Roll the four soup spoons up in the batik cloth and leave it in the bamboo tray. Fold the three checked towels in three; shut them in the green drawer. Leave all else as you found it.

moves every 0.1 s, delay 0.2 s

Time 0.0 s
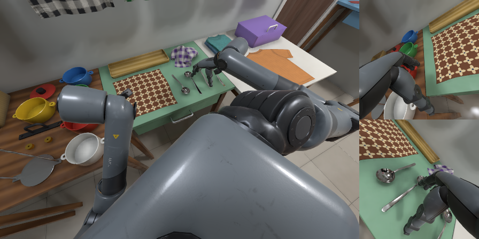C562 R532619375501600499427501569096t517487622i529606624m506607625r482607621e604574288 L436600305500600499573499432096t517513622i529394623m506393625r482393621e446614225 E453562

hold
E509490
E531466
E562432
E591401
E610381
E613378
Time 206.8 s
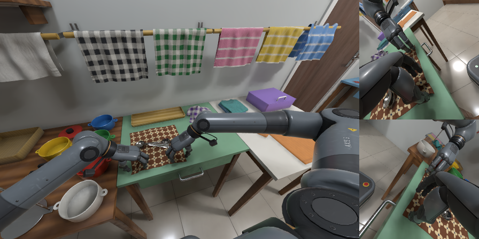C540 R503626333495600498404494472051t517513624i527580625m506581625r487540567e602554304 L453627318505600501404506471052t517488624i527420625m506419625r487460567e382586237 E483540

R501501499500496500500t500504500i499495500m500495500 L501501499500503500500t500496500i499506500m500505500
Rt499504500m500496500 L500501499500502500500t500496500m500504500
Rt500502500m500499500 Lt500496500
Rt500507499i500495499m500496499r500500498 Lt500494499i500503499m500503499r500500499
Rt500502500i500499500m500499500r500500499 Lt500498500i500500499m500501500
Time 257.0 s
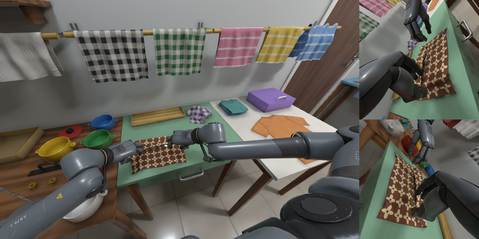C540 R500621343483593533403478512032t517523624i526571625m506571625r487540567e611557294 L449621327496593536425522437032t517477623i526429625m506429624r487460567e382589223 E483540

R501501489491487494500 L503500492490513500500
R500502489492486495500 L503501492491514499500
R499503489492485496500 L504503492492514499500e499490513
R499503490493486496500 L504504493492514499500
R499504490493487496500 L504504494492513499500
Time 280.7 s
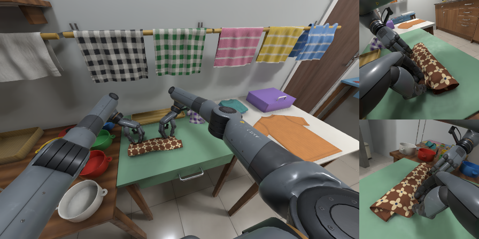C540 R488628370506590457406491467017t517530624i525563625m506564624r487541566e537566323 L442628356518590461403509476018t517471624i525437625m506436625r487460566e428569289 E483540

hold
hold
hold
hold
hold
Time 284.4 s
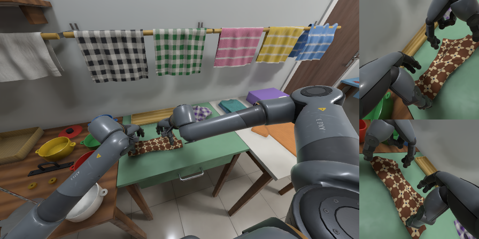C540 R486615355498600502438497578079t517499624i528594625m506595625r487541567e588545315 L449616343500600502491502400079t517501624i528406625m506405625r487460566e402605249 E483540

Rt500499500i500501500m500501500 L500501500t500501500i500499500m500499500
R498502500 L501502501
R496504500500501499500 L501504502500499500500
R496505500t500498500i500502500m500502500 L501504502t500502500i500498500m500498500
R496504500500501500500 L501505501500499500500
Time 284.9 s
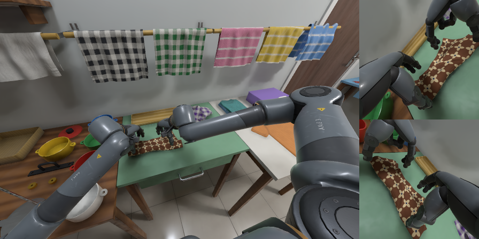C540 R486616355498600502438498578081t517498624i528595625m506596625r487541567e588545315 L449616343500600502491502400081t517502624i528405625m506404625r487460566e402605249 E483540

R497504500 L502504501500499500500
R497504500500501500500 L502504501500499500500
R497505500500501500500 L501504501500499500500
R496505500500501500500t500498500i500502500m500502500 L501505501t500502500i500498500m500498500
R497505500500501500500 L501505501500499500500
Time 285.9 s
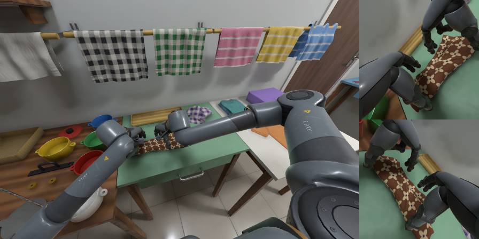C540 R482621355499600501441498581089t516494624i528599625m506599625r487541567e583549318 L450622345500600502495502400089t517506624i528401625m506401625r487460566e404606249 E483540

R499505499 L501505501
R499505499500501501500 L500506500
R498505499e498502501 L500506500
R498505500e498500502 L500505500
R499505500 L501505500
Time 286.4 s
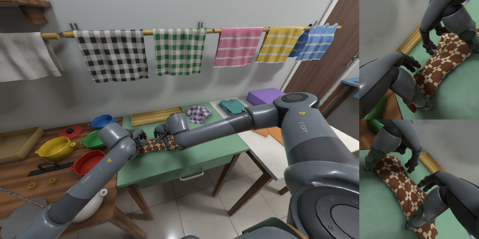C540 R481624355498600501442498582089t516494624i528599625m506599625r487541567e582551318 L451625345500600502496502400089t517506624i528401625m506401625r487460566e405607248 E483540

R499505499 L501506500
R499505499 L501506500
R499506500 L500506499
R499506500 L500506500
R500505500 L500505500
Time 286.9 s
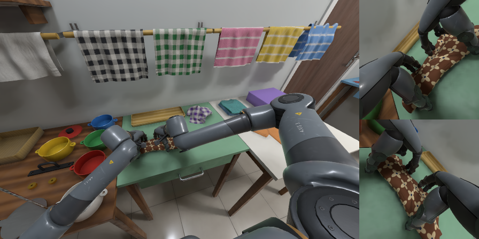C540 R480627355498600502442498582089t516494624i528599625m506599625r487541567e581552319 L451628345500600502496502400089t517506624i528401625m506401625r487460566e405608247 E483540

R500505500 L500505500
R500504499 L500504500
L500502500
R500500500
hold
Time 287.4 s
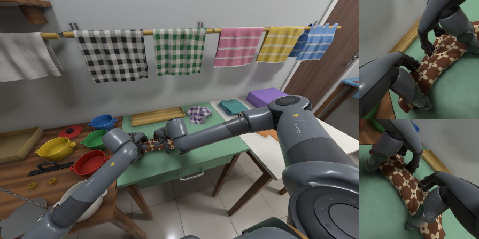C540 R480629355498600502442498582089t516494624i528599625m506599625r487541567e581554319 L451630345500600502496502400089t517506624i528401625m506401625r487460566e406609246 E483540

hold
Rt501501500 Lt500498500i500501500
Rt501506501i500498500m500498500r500500499 Lt500495501m500502500
Rt500501500i500499500m500499500r500499500 Lt500499500m500501500
Rt500504501i500498501m500497500 Lt500498500
Rt500499500i500499500m500499500r500500501 Lt500494501i500503501m500502500r500500499
Rt500502500i500498500m500499500r500501500 Lt500501500i500499500m500500499r500500501
Rt500506501i500497500m500497500r500501498 Lt500497500i500502500m500502500r500500499
Rt500511501i500495501m500495500r500500497 Lt500493500i500503500m500504500r500500497
Rt500500499i500498500m500496500r500500501 Lt500499499i500502499m500505500r500500501
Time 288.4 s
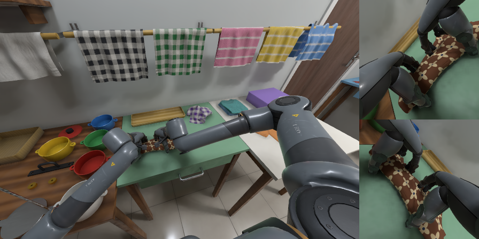C540 R480629355498600502442498582082t517498624i528596625m506597625r487540567e581554319 L451630345500600502496502400081t517500624i528403625m506403625r487460566e406609246 E483540

Rt500497498i500499499 Lt500501499i500502499r500500502
Rt500497499i500500499r500500502 Li500503499r500500502
Rt500501500i500501500m500497500 Lt500496500i500501500m500503500
Ri500499500m500498500 Lt500498500i500503500m500502500
Rt500504500i500496500m500496500 Lm500501500
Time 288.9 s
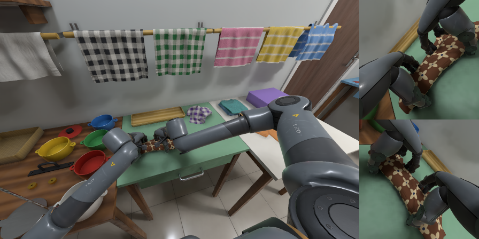C540 R480629355498600502442498582074t517502624i528593625m506591625r487541567e581554319 L451630345500600502496502400073t517498624i528407624m506408624r487460567e406609246 E483540

R500500499 Lt500495500i500505500m500503500r500500499
Rt500503500i500496500 Lt500497500r500500499
Rt500503500i500498500m500498500r500500499 L500500499t500496500i500503500
Rt500508500i500496500m500495499r500500497 Lt500501500r500500501
Rt500512500i500494500m500493499 Lt500501500r500500501
Rt500509500r500500497 Lt500501500
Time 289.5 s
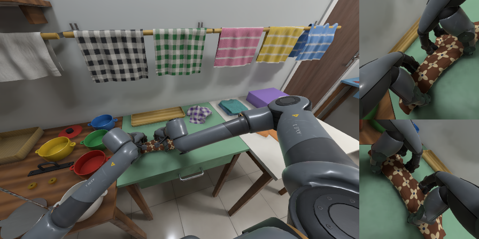C540 R480629355498600502442498582065t517506624i527588625m506587625r487540567e581554319 L451630345500600502496502400064t517493624i527413624m506412624r487460566e406609246 E483540

Rt500509499i500494500m500494500r500500497 Lt500495500i500505500m500505500
Ri500494500m500494500r500500497 Lt500495500
Rt500503499r500500497 Lt500499500i500502500m500501500
Ri500496500m500496500r500500497 Lt500494500i500503500m500502500r500500499
Rr500501498 Lt501490499i500506500m500505499r500500497
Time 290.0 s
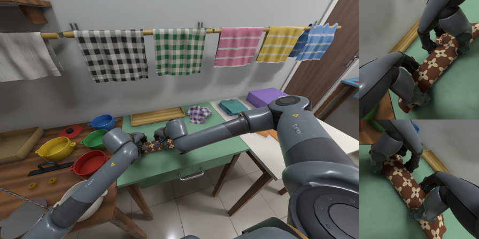C540 R480629355498600502442498582043t517519623i527580625m506578624r487541562e581554319 L451630345500600502496502400057t517490624i527417624m506416624r487460567e406609246 E483540

Rm500497500r500501500 Lt501488499i499506500m500506499
Rt500500501m500498500r500500502 Lt500489499i499507500m500506499r500500497
Rt500499501i500501500m500500501r500499504 Lt500491499i499507500m500506500r500500497
Ri500499499r500499507 Lt500493499i499506499m500506500r500500497
R501500499t500505499i500496499m500498499r500500505 Lt500492499i499506499m500507499r500500497
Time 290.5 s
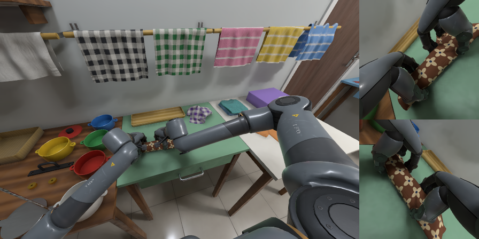C540 R480629355498600502442498582039t517519623i526576625m506574624r487541560e581554319 L451630345500600502496502400040t517479623i526423624m506421624r487460564e406609246 E483540

Rt500510498i500494499m500495498r500501500 Lt500492499i500506499m500506499r500500497
Rt501512498i500494500m500494499r500500497 Lm500506499
Ri500495500m500495499r500500497 Lt501491498i500506499m500506499r500499498
Rt501507499i500495500m500495499r500500497 Lm500506499r500499498
Rt500507499i500495499m500495499r500500497 L500500499
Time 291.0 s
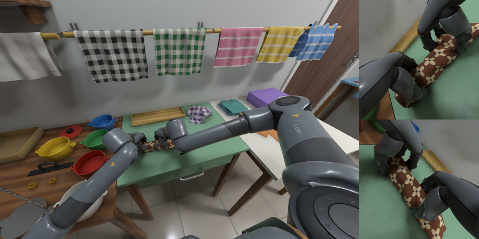C540 R480629354498600502442498581029t517526623i526572624m506572624r487541564e581554319 L451630345500600502496502400034t517477623i526428624m506426624r487460559e406609246 E483540

Ri500495499m500495499 Lr500499499
Rt500505499i500496499r500500497 Li500505500m500506499
Rt500504499i500497500m500497500 Lt500491499r500499499
Ri500497500m500497500r500501498 Lm500506499
Rt500503500i500497500m500497500 Lt500491498i500505499m500507498
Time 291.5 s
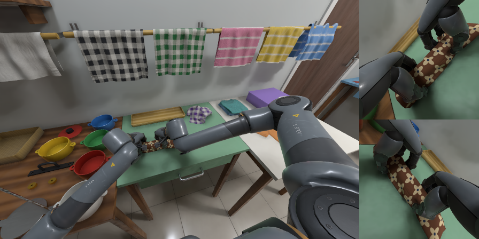C540 R480629354498600502442498582016t518534622i525566623m506566623r487541559e581554319 L451630344500600502496502400030t518475623i526430624m506427624r487458557e406609246 E483540

Rt500503500i500496500m500497500r500501499 Lt500490498
Rt500504499i500496499m500497499r500501499 Li500505499
Rt500504499i500495499m500497499r500501499
Rm500497499 Lm500507498
Lt499492498
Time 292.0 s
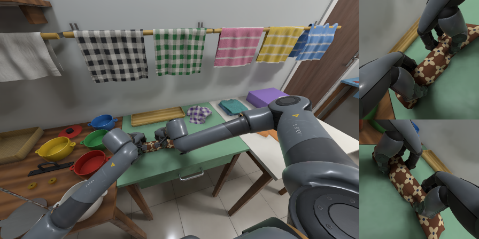C540 R480629354498600502442498582009t518537621i525564624m506562623r487542557e581554319 L451630344500600502496502400025t518473623i525434624m506429624r486457556e406609246 E483540

Rt499503499i500496499 Lt499492498
Rm500498500 Lt499492498i500503499
Lm500506499
Rm500498500
Rt500502500 Li500503500
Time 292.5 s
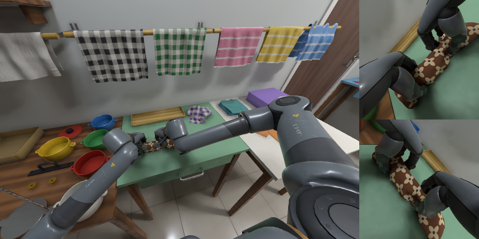C540 R480629354498600502442498582006t518539621i525562624m506560623r486543557e581554319 L451630344500600502496502400023t519472623i525434624m506430624r486457556e406609246 E483540

Lm500507498
Rt499501501i500497500 Lt499492498
Rt499500500m500499500 Lt499491498i500504499
Rt499499501
R500497500t499498501i500498500m500500501r500500501 L500497500
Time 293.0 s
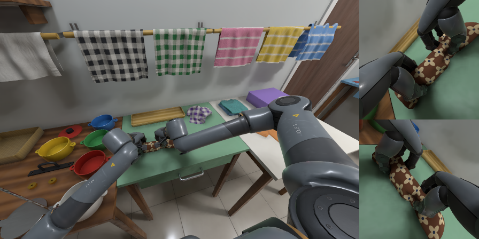C540 R480629354498600502442498582005t518539621i525562624m506559623r486543557e581554319 L451630345500600502496502400023t519472623i525435624m506430625r486457556e406609246 E483540

R499493500t499497501r500499502 L500492501
R499487504r500499503 L500486504m500507498
R498483508r500499504 L500482509t500496499i500502500m500503499
R498483513r500499504 L500483514i500502500m500503500
R499486517r500499503 L500486517t500497500i500502500
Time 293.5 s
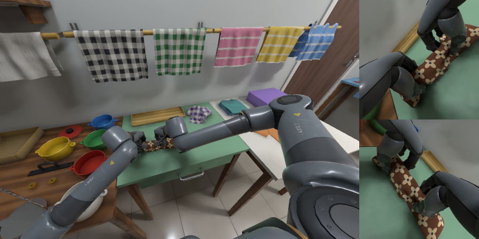C540 R480627355499600502442498582009t517535623i525561625m506560624r487542559e581553319 L451627345500600502496502400011t518465621i525438623m506436623r486457556e406608247 E483540

R499491520r500499502 L499491520501500500500t500497500i500503500m500502500
R499496522501500500500t499500500i500499500r500500502e495495502 L499495521t500496499m500503499
R499499522502500500500e494497503 L500498522502500501500i500503499e505493514
R499499522502500500500 L500498522t500498500i500503500m500502500
R499499522502500501500r500500501 L500498522502500501500t500500501i500501500m500500501
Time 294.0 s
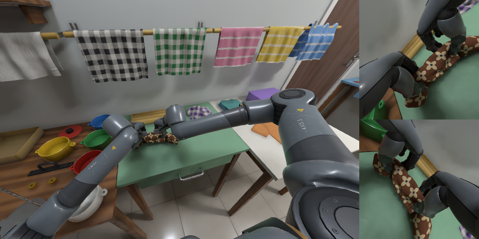C540 R480620365498600502442497582010t517534623i525561625m506560624r487540563e579548320 L451620355500600502496502400006t518462621i525440624m506439623r486457556e408604256 E483540

R500501521502500501500 L500500521502500500500t500501501
R500499521502500501500 L500498521503500500500i500501500r500500501
R500499519 L500499518t500501500r500501502
R500500514501500500500 L500499514t500502500i500500501r500501503
R500500510502500500500 L500499510501500500500r500501504
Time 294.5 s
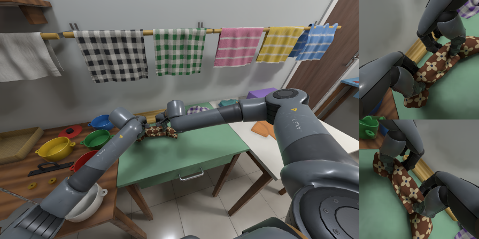C540 R480620377498600505442494581010t516534623i525561625m506560624r487541565e576550321 L451621367499600505496505400006t517463622i525441624m506440624r486457556e411601264 E483540

R500499506r500500501 L500500505t500502501m500500501r500501504
Lr500501503
R500499500 L500500500r500500503
Lt500499500r500500502
Lr500500502
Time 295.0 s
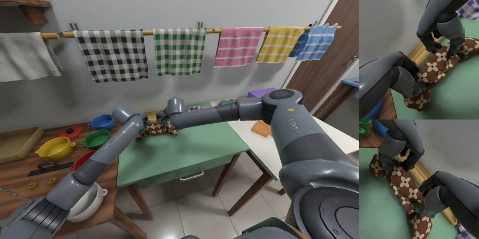C540 R480620382497600507442493581010t516534623i525561625m506560624r487541566e574550322 L451621372499600507496507400010t517466623i525441625m506439624r487459562e413599266 E483540

hold
hold
R500501500 L500501500r500500501
R500503501 L500503501
R500504502 L499504502
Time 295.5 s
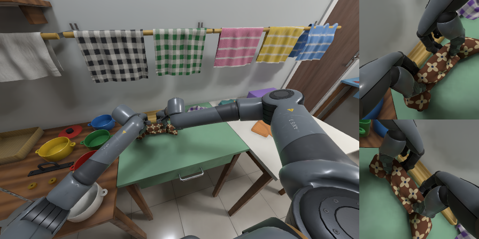C540 R480620382497600507442493581010t516534623i525561625m506560624r487541566e574551322 L451621372499600507496507400009t517466623i525441625m506439625r487459564e413599266 E483540

R499505502 L499505502
R499505502 L499505502
R499505502 L499506502
R500499499 L500499499
hold
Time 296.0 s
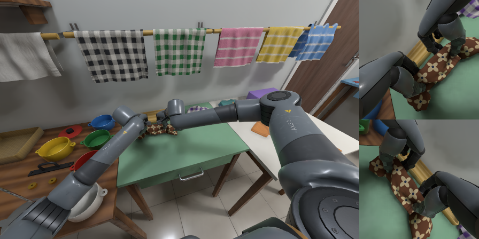C540 R479622383498600507442493581010t516533623i525561625m506560624r487541566e574552322 L451623373499600507496507400009t517465623i525441625m506439625r487459565e413599267 E483540

hold
R500499500
hold
hold
hold
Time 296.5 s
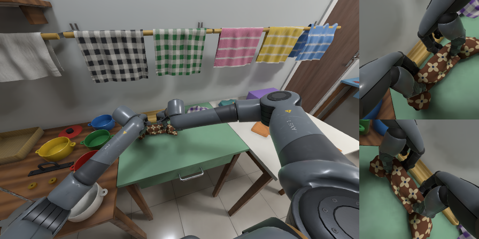C540 R479622383497600507442493581010t516533623i525561625m506560624r487541566e574552322 L451623373499600507496507400009t517466623i525441625m506439625r487459565e413599267 E483540

Rt501500500
Rt500499500i500501500m500502500 Lt500501500i500499500m500499500r500500501
Rt500497500i500502500m500503500 Lt500503500i500497500m500498500
Rt500496500i500503500m500504500r500500501 Lt500505500i500495500m500497500
Lm500497500r500500501
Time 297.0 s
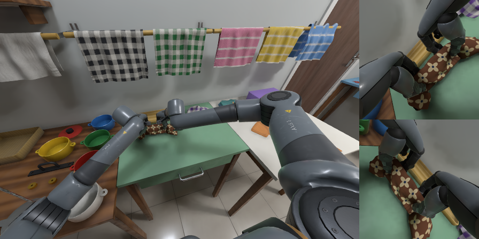C540 R479622383498600507442493581011t517533623i525561625m506560624r487541566e574552322 L451623372499600507496507400010t517466623i525441625m506439625r487459565e413599266 E483540

hold
Rt500497500i500503500m500503500 Lt500502500i500497500m500497500
Rt500497500i500504500m500504500 Lt500504500i500496500m500496500
Lt500503500m500497500
hold
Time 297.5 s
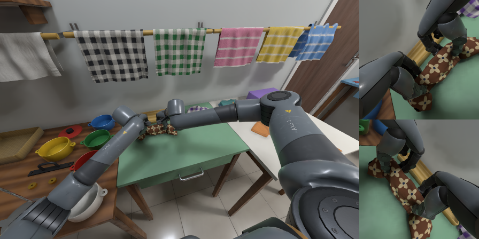C540 R479622383497600507442493581019t517529623i525565625m506564624r487541567e574552322 L451623372499600507496507400019t517471623i525435625m506435625r487459567e413599266 E483540

Rt500497500i500503500m500503500 Lt500503500i500498500m500498500
Rt500496500m500503500 Lt500504500i500497500m500497500
hold
hold
Rt500497500i500503499m500503500 L500499500t500502500i500497500m500497500
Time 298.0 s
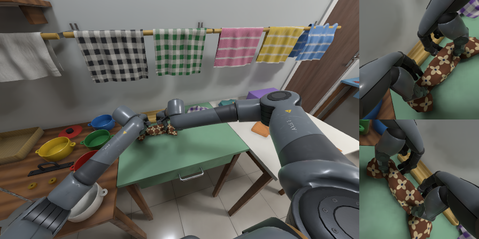C540 R479622383497600507442493581029t517524623i526570625m506570624r487541567e574552322 L451623372499600507496507400029t517476623i526431625m506431625r487459567e413599266 E483540

Rt500496500i500504499m500504500 Lt500504500i500496500m500496500
Ri500503500
hold
R500499500t500497500i500503500m500503500 Lt500502500i500498500m500498500
Rt500496500i500504500m500503500 Lt500503500i500497500m500497500
Rm500503500 Lm500497500
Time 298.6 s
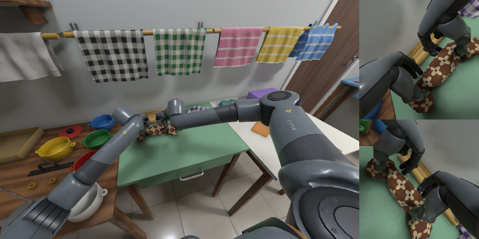C540 R479622383497600507442493581038t516519623i526574625m506574624r487541567e574552322 L451622373499600507496507400039t517481623i526426625m506426625r487459567e413599267 E483540

hold
Rt500497500i500503500m500503500 Lt500503501i500498500m500498500
Rt500497500i500503500m500503500 Lt500504501i500496500m500496500
Rm500503500 L500499499t500503500
hold
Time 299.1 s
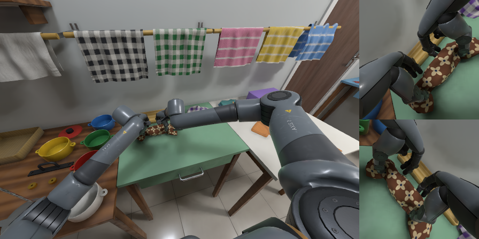C540 R479622383497600507442493581048t516515623i526579624m506579624r487541567e574552322 L451622373499600507496507400047t517485624i526422625m506422625r487459567e413599267 E483540

hold
hold
Rt500497500i500503500m500502500 Lt500503500i500497500m500498500
Rm500503500
R500499499m500502500 Lm500498500
hold
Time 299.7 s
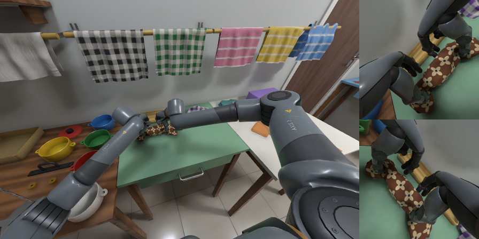C540 R479622383497600507442493581052t516512623i527581625m506582624r487541567e574552322 L451622372499600507496507400053t516488624i527418625m506418625r487459567e413599266 E483540

Rt501498500i500502500m500501500 Lt500502500i500499500m500498500
hold
Rm500501500
hold
R500500500
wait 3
R500495500t500499500i500501500m500502500 L500495500t501501500i500498500m500499500
R501490500t500498500i500502500 L500490500t501503500i500497500m500497500
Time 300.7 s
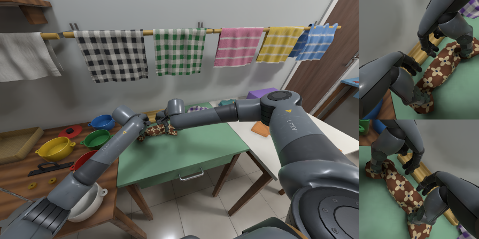C540 R479622383497600507442493581059t517509623i527585625m506585624r487541567e574552322 L451622372499600507496507400060t516491624i527416625m506415625r487459567e413599266 E483540

R501485500t500496500i500503500m500504500 L499484500t500503500i500496500m500497500
R503482500t500498500i500502500m500502500 L498482499t500503500m500497500
R508483502499501500500t500495500i500505500m500505500 L493483498499498500500t500505500i500495500m500495500
R513487504498503499500t500498500i500502500m500501500 L488488497498497500500t500503500i500497500m500497500
R516493505497503499500t500495500i500505500m500505500 L485493496498497499500t500504500i500496500m500496500
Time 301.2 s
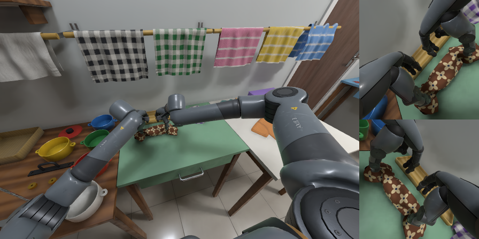C540 R481615383497600507442493581065t517506623i527588625m506588624r487541567e575549321 L450615372499600507496507400067t517495624i527411625m506411625r487459567e413597268 E483540

R518497505497503499500t500498500i500501500m500502500 L483496496498497499500t500504500m500497500
R519499504t500496500i500504500m500504500 L484498496498497500500i500497500m500497500
R517499504499502500500t500498500i500502500m500502500 L486500497498498500500t500502500m500498500
R513500503499502500500t500497500i500502500m500502500 L489500498
R508500502499501499500i500501500e501495499 L492500498499499500500
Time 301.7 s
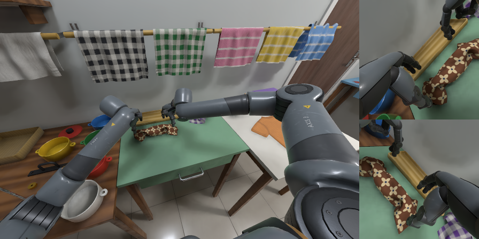C540 R490612385498600503446497584076t517500623i528593625m506593624r487541567e580545319 L442612370500600503502503400078t517501624i528406625m506406625r487459567e410596267 E483540

Rm500501500
R501499501
L500500500
hold
R500500500t500499500i500501500m500501500 Lt500501500i500498500m500498500
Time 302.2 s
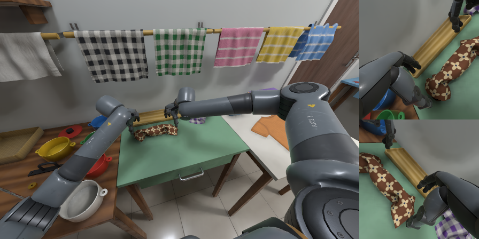C540 R493612386499600502448498585080t517498623i528595625m506595624r487541567e582544318 L439612369500600502503502400080t517501624i528406625m506405625r487459567e409596266 E483540

R500504498500503500500 L500504498500496500500
R501508497500506500500t500498500i500502500m500502500 L500509496500492499500t500503500i500497500m500497500
R501514496500509500500t500497500i500503500m500503500 L500515495500488499500t500503500m500497500
R501518496500511500500t500499500i500502500m500502500 L499518495500485500500t500503500i500497500m500497500
R500520497500512500500t500497500i500504500m500504500 L499521496500485501500t500503500i500497500m500497500
